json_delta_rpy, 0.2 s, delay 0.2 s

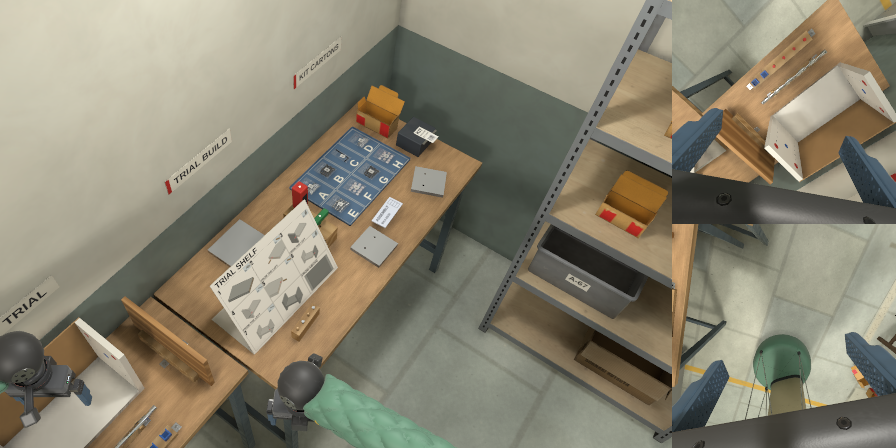R 714 -251 1314, 0 0 -100, -8 -100 0, 110. L 734 242 1396, 0 0 -100, 0 100 0, 110. Base. Camera 304 -271 2596, 59 -4 -81, -2 -100 4

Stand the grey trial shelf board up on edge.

{"right": {"position": {"x": 0.3, "y": -0.7, "z": -0.4}}}
